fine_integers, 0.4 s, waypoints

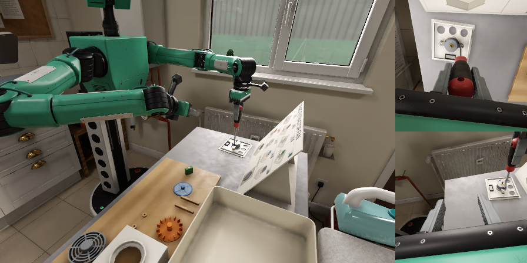R 539 -219 234, 11 88 -46, 99 -12 0, 56. L 725 -70 184, 0 0 -100, -27 -96 0, 33. Base. Camera 810 -886 525, -28 84 -47, 94 33 3
53883,-21862,23395,-16610,-14727,-10167,5637,72503,-6963,18374,31111,-4198,63,3272,0,0,0

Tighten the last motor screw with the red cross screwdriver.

53881,-21864,23395,-16611,-14727,-10162,5637,72514,-7068,18410,29934,9513,37,14,-1,1,3
